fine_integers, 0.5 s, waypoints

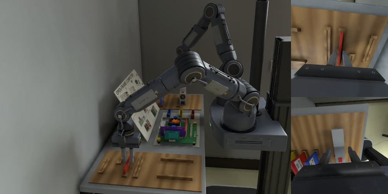R 334 -405 117, 0 0 -100, -100 -2 0, 56. L 530 373 34, 0 -1 -100, 100 -1 0, 20. Base. Camera 257 1326 679, 18 -92 -35, -98 -17 -5
33400,-40461,11669,-22444,21980,31,5569,53004,37292,3401,22297,22068,-78,1969,0,0,0

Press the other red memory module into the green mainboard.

33400,-40456,11669,-22444,21979,31,5569,52990,37357,2834,22295,22066,-52,0,1,3,0
